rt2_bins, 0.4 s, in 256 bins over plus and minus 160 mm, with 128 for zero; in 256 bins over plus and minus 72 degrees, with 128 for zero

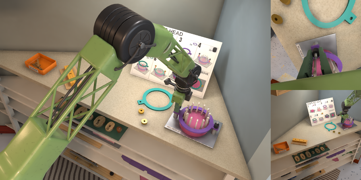R 938 -94 63, 0 0 -100, 97 23 0, 20. Camera 142 -465 1004, 56 44 -70, 66 -75 5

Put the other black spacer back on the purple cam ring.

0 128 128 122 128 128 128 172
